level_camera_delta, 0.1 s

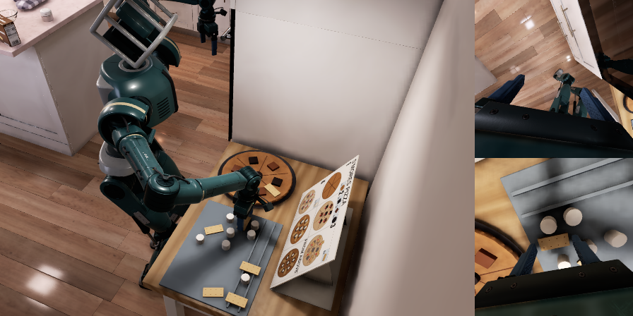R 60 1139 861, -1 100 0, -42 -1 -91, 70. L -101 912 1639, 1 100 0, 45 0 -89, 110. Base. Camera 1176, 2 70 71, 100 -3 0

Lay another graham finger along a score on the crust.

R499513500500500500497 L500500500 B500500500
